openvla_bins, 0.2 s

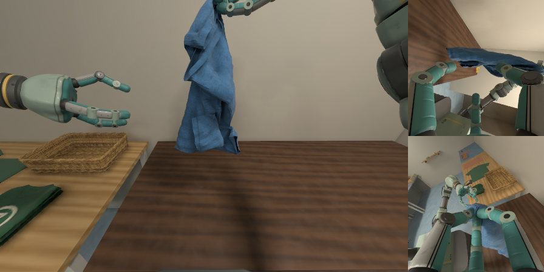R 37 -272 277, -89 38 24, 38 36 85, 0, tips 0 -8 146, 9 5 142, -4 4 147. L -198 -67 330, 84 7 54, 1 -99 11, 83, tips 0 50 147, 43 -25 146, -43 -25 147. Base. Head 0 28. Camera 1311, 0 -88 -47

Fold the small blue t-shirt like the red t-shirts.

129 128 130 128 136 130 72 128 128 128 128 128 128 128 128 128 127 130 130 126 128 131 120 128 120 128 121 132 128 134 132 128 128 128 128 128 128
